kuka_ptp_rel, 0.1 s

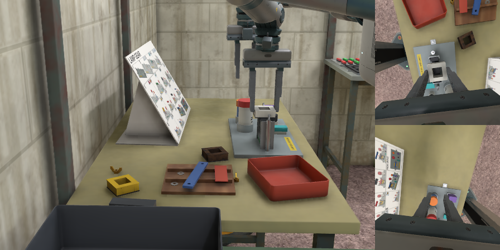R joints 100 69 -97 134 -86 89 -26, 425 -341 168, 0 0 -100, -100 -1 0, 40. L joints 102 3 -105 120 -87 71 26, 391 -77 123, 0 0 -100, 100 1 0, 58. Torso joints 741. Base. Camera 562 1195 454, 4 -96 -29, -100 -4 0

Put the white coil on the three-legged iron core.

L: PTP_REL {A1 -0.31, A2 -0.10, A3 -0.31, A4 0.09, A5 -0.50, A6 -0.15, A7 0.28}
L: GRIP(53.1)
